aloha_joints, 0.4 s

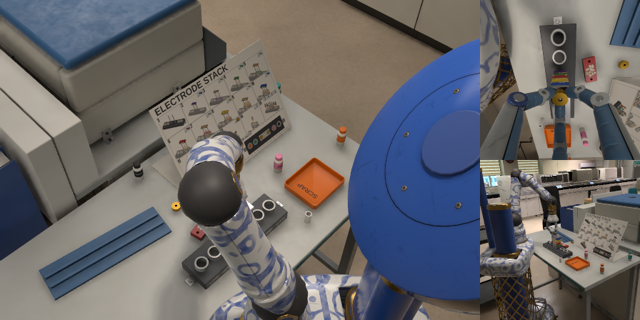R joints -7 20 -89 136 28 48 -19, 144 -279 1005, 0 1 -100, 14 -99 -1, 20, tips 0 -17 146, 15 9 146, -17 10 146. Torso joints 575. Base. Camera 173 466 2111, -5 -64 -77, -100 8 0
[-0.123, 0.352, -1.553, 2.368, 0.484, 0.835, -0.337, 0.14, 0.000, -0.017, 0.146, 0.015, 0.009, 0.146, -0.017, 0.010, 0.146, 0.575, 0.000, 0.000, 0.000]

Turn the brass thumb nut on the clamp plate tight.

[-0.111, 0.617, -1.659, 2.369, 0.755, 0.989, 0.311, 0.04, 0.000, -0.009, 0.142, 0.005, 0.003, 0.141, -0.007, 0.003, 0.141, 0.575, 0.000, 0.000, 0.000]
